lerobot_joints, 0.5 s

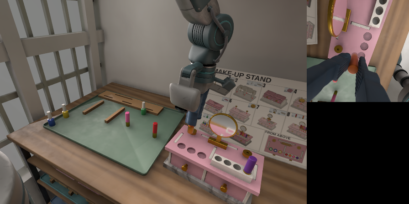R joints 28 38 98 1 44 -116, 531 -267 192, 0 1 -100, -100 5 0, 17. Torso joints 298. Base. Camera 111 -376 483, 75 44 -49, 52 -85 4
{"j1.pos": 28.3, "j2.pos": 37.7, "j3.pos": 98.3, "j4.pos": 0.8, "j5.pos": 44.4, "j6.pos": -115.9, "grip.pos": 19, "t1.pos": 298.1, "forward.pos": 0.0, "left.pos": 0.0, "turn_left.pos": 0.0}

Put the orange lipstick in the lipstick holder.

{"j1.pos": 39.6, "j2.pos": 43.3, "j3.pos": 89.5, "j4.pos": -0.3, "j5.pos": 47.8, "j6.pos": -126.9, "grip.pos": 1, "t1.pos": 298.2, "forward.pos": 0.0, "left.pos": 0.0, "turn_left.pos": 0.0}
